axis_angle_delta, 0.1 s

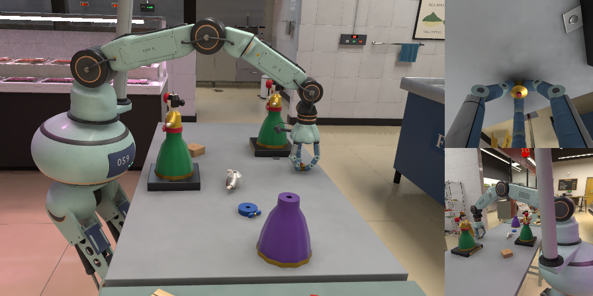R 623 183 17, 0 0 -100, 52 85 0, 18, tips 0 -17 146, 15 9 146, -14 8 146. Base. Camera 774 -981 476, -33 88 -33, 93 36 3

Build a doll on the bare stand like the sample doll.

position: 0.0 0.0 0.3; gripper: 0.3; thumb: 0.0 1.2 -0.5; index: -1.5 -0.9 -0.8; middle: 1.5 -0.9 -0.8
base: 0.0 0.0 0.0
